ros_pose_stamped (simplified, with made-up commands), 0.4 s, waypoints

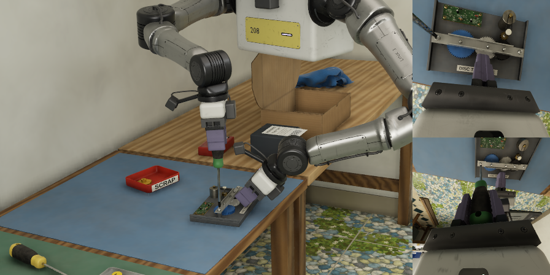R 479 199 200, -3 3 -100, -73 -68 0, 32. L 398 195 34, 34 -63 -70, -88 -47 0, 0. Base. Camera 1454 1329 707, -61 -73 -31, -76 65 -5
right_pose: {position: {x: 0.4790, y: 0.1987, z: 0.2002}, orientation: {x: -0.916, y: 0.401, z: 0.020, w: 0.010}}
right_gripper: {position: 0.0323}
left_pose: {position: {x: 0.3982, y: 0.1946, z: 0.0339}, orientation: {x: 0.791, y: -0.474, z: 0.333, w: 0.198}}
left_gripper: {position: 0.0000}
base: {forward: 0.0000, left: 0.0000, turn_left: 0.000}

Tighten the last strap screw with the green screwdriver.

right_pose: {position: {x: 0.4784, y: 0.1962, z: 0.2003}, orientation: {x: -0.999, y: -0.047, z: 0.022, w: 0.001}}
right_gripper: {position: 0.0000}
left_pose: {position: {x: 0.3957, y: 0.1939, z: 0.0279}, orientation: {x: 0.791, y: -0.475, z: 0.331, w: 0.197}}
left_gripper: {position: 0.0004}
base: {forward: -0.0002, left: -0.0002, turn_left: 0.000}
